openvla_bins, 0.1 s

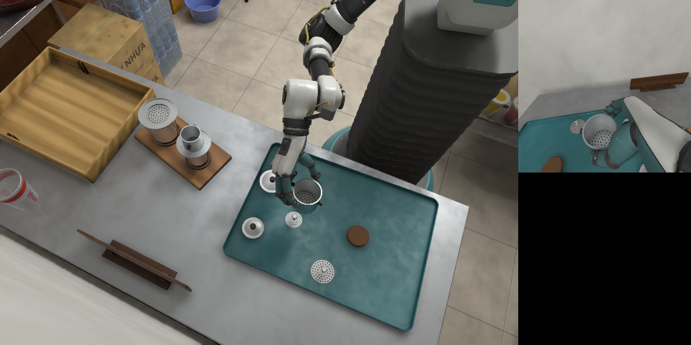R 109 45 851, 45 77 45, -73 61 -30, 62, tips 15 8 125, 23 86 126, 6 85 125, -10 42 56, -22 41 51. Base. Camera 943, 0 -45 -89

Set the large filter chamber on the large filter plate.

113 124 126 128 133 141 126 128 128 128 128 128 128 128 128 128 128 128 128 128 128 128 128 128 128
